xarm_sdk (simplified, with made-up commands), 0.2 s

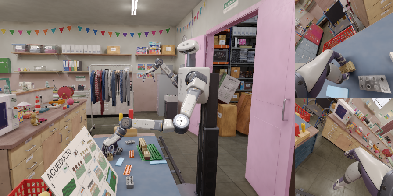R 339 -477 451, 0 0 -100, 100 0 0, 96, tips 15 -12 123, 21 106 124, 4 106 125, -13 107 122, -28 104 102. L 644 356 33, 0 0 -100, -96 -26 0, 27, tips 15 -26 124, 24 -67 126, 7 -68 125, -10 -40 61, -21 -39 55. Base. Camera 491 1399 522, -7 -99 -13, -100 7 0
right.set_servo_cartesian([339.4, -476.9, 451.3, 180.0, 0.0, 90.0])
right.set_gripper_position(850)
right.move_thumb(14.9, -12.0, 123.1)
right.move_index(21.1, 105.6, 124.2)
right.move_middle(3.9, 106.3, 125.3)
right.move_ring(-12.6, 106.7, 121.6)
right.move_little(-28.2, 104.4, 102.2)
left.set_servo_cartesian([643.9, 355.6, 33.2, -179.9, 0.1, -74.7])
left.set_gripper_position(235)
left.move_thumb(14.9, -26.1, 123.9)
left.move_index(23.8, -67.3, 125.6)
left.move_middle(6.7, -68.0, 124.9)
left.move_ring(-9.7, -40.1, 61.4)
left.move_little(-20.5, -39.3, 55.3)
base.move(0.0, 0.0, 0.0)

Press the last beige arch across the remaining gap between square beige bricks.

left.set_servo_cartesian([643.8, 355.6, 35.2, -179.9, 0.1, -74.7])
left.set_gripper_position(105)
left.move_thumb(16.1, -43.8, 119.4)
left.move_index(22.6, -57.4, 123.2)
left.move_middle(6.3, -59.6, 122.1)
left.move_ring(-9.7, -40.1, 58.4)
left.move_little(-20.5, -39.3, 53.3)
base.move(0.0, 0.1, 0.0)
